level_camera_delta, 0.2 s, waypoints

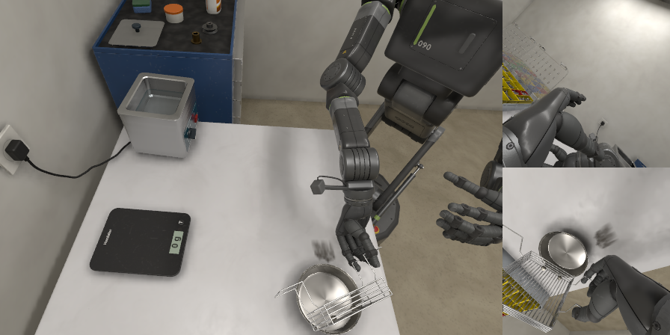R 280 615 209, 27 24 -93, -14 97 21, 33, tips 14 3 124, 20 63 125, 6 38 105, -12 58 121, -28 89 109. L 369 397 260, -84 -2 54, 51 31 80, 96, tips 15 12 123, 21 -106 124, 4 -106 125, -13 -107 122, -28 -104 102. Camera 1503, 4 80 60, 100 -5 0

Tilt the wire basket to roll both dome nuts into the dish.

R499502502489499495485t498510500i500486496m499506505r501491497l500499499 L500500500500500500500
